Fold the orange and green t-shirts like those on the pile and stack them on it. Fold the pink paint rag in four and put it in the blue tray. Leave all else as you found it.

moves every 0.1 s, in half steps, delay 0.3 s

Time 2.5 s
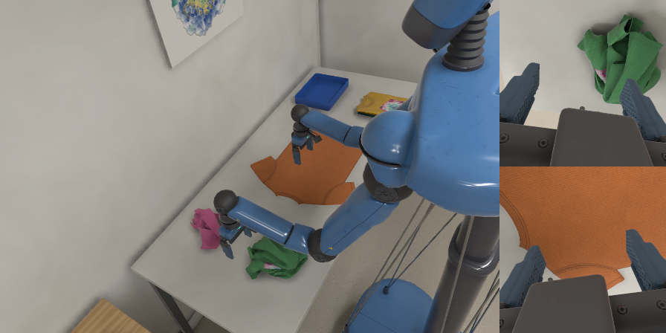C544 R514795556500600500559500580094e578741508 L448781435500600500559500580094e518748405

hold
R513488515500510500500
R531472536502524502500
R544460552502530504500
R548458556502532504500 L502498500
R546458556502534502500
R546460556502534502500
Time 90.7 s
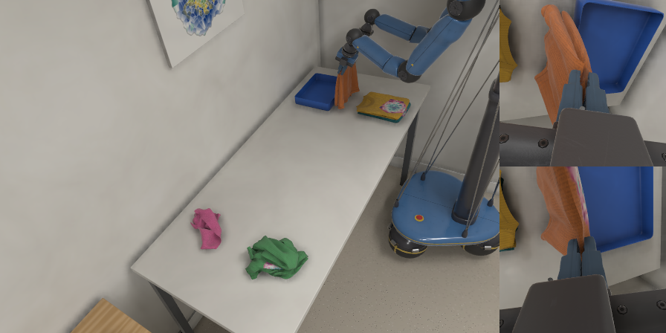C544 R594772713459591498420465550006e686737677 L575772683478593529420466550008e634734603

hold
hold
hold
hold
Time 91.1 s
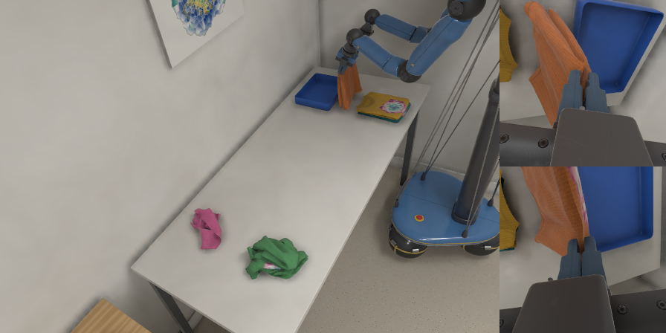C544 R594772713459591498420465550006e686737677 L575772683478593529420466550008e634734603

hold
hold
hold
hold
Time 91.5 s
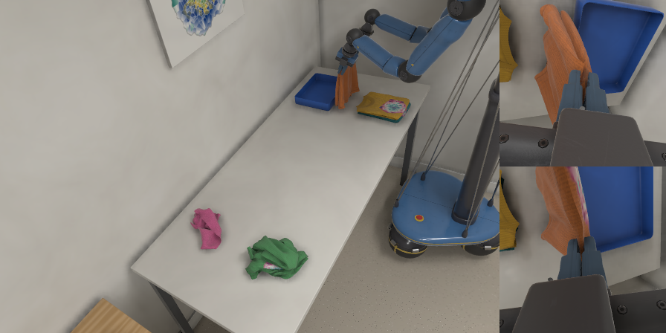C544 R594772713459591498420465550006e686737677 L575772683478593529420466550008e634734603

hold
hold
hold
hold
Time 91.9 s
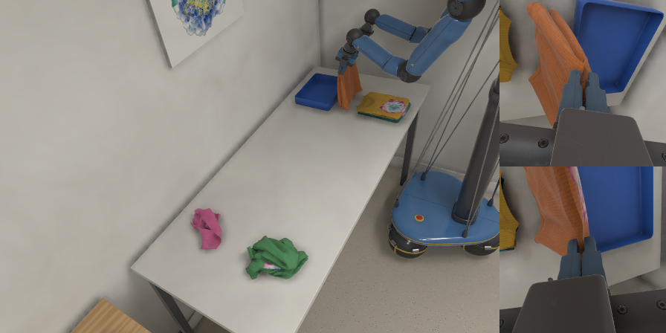C544 R594772713459591498420465550006e686737677 L575772683478593529420466550008e634734603

hold
hold
hold
hold
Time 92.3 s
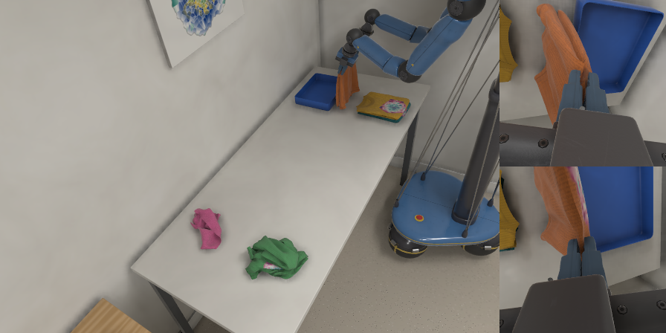C544 R594772713459591498420465550006e686737677 L575772683478593529420466550008e634734603

R515516491 L515516489
R529530482 L530530480
R536530477 L538530477
R542522473 L542522473502500502500
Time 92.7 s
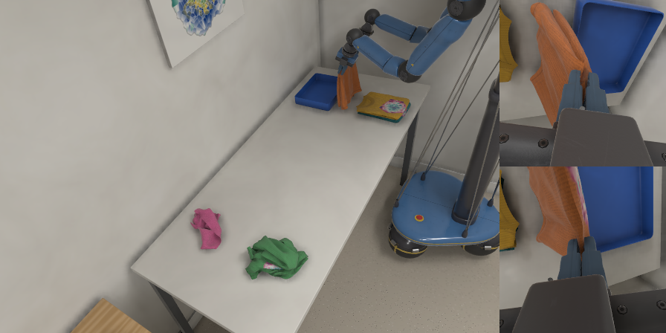C544 R594773713459591498420465550006e688738676 L575773683478593529420466550008e635735602

R553518466502500502500 L551518466504500504500
R563514459504500506500 L561514459504500506500
R568514455506498506500 L568512455506500506500
R570516455506498506500 L570516455505498508500
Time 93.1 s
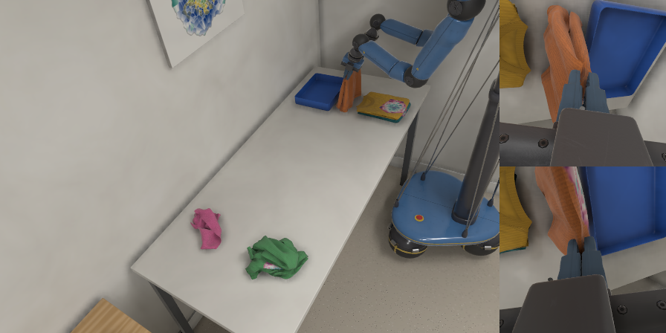C544 R603779708459591498421465550006e698742670 L584779677477593530421465550008e643740593

R565526459505500508500 L565526457505498508500
R561536461505500508500 L561536461505500508500
R559542462505500508500 L559542462506500506500
R557544464505500508500 L557544464506500506500
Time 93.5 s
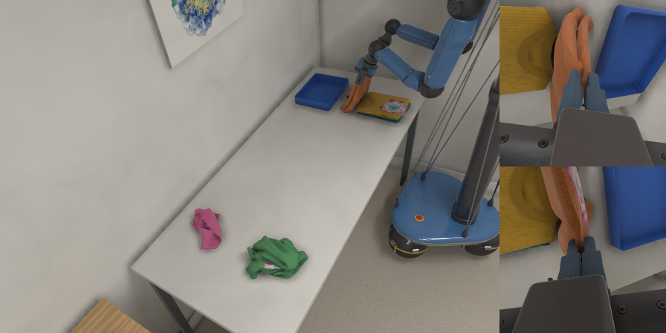C544 R618783698454589501423459548006e717745659 L599783667472590533423458548008e655744577

R553552466505498508500 L553552466505500508500
R546558469505498508500 L549558468505500508500
R546558471506500506500 L546560469504500506500
R548556472506500504500 L546556471504500504500
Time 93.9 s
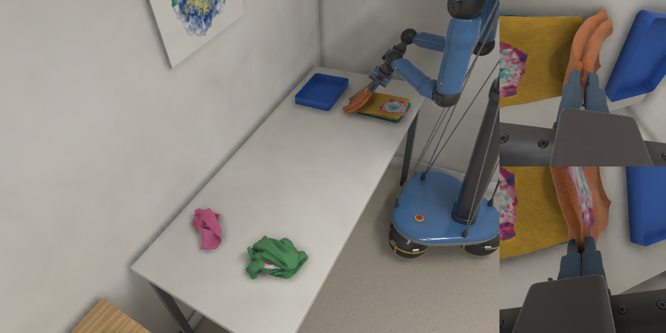C544 R631792689448585505425452547006e735743651 L612792659467587536425452546008e662744562

R548552470 L546552469
R546548469500500502500 L546546469
R542540473 L542540473
R536534477 L536534477
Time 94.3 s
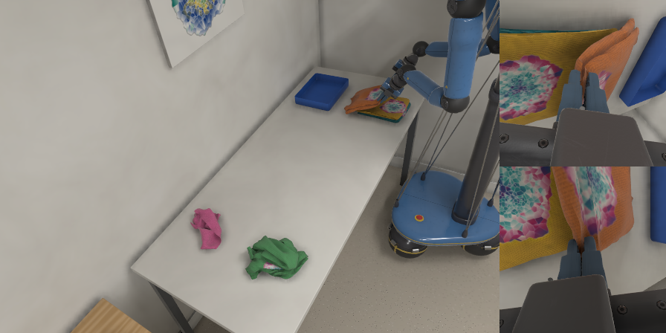C544 R641805683445583508427447544006e747739647 L622805652463584539428447544008e663743552

R530528480 L530528480500500500500
R525522484 L523522484
R515514491 L513514491
L504506496
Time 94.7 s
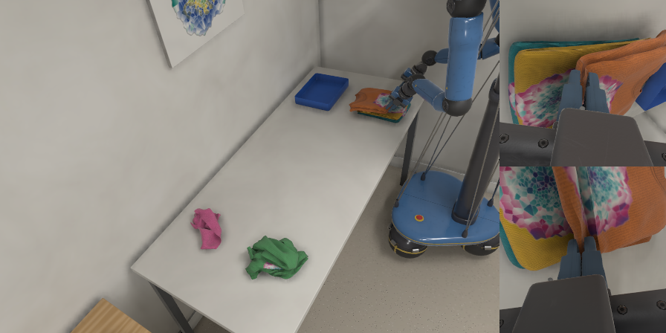C544 R650814677444583507428447545006e753737645 L631814646462584539428447544008e662742547

hold
hold
hold
R502500500
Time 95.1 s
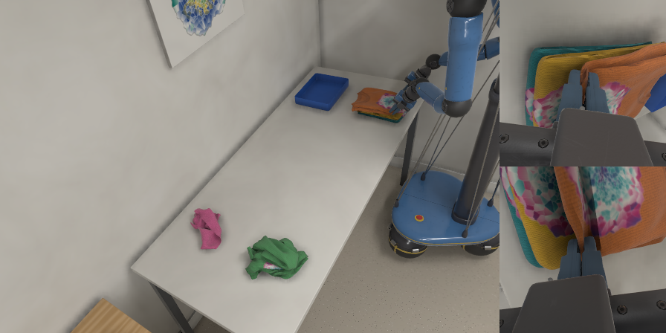C544 R652816675444582508428447545006e754736645 L633816645462584539428447544008e661742546

R510502499496502498500 L506500500496502498500
R516502497494504496500 L512502501494506496500
R512502497496504496500 L510502501
L504500500498500498500
R502502500
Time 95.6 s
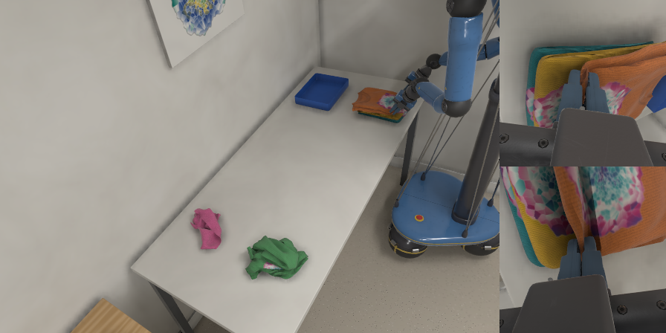C544 R654816675445583507428449547006e755736644 L634817645464585538428449547008e661742547

hold
R502502500500500498522 L500500500500502500520
hold
hold
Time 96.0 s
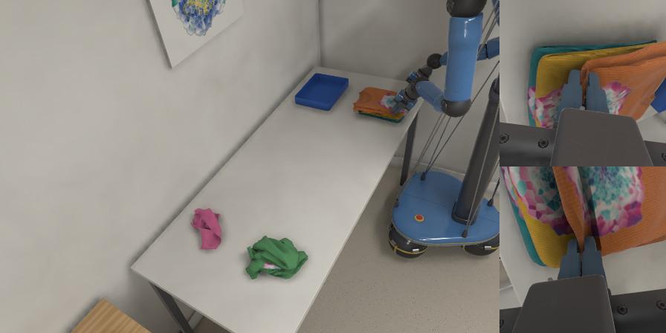C544 R655816675445584507428449548006e755735644 L635816645465586538428450547008e661742547

hold
hold
hold
hold
